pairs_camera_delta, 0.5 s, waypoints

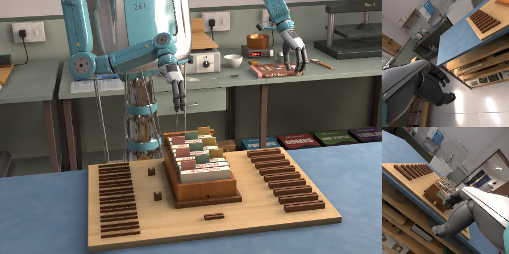R -41 -67 1731, 7 99 13, 16 11 -98, 60, tips 16 9 125, 23 84 125, 6 84 126. L 369 -212 1963, 3 94 35, -57 -27 77, 29, tips 15 -25 124, 21 -69 125, 4 -69 125. Base. Camera 690, -3 -93 -36

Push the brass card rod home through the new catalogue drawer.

done
